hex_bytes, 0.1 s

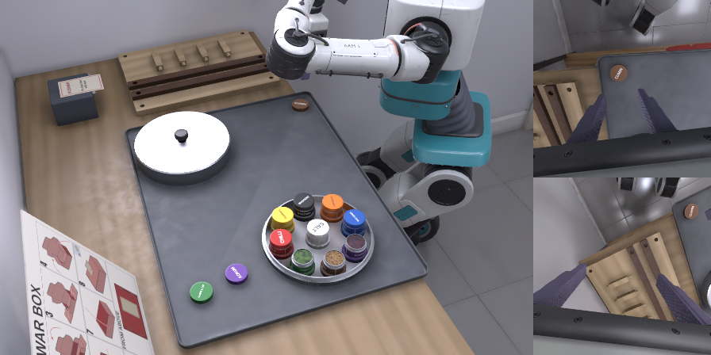R -31 730 1541, 0 100 0, -25 0 -97, 128. L 75 845 1286, -12 99 -4, 40 1 -91, 58. Base. Camera 983, -1 69 72, 100 1 0

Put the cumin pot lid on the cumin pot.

8008008008008008000008277EC7F280E7E881A8C3800800800
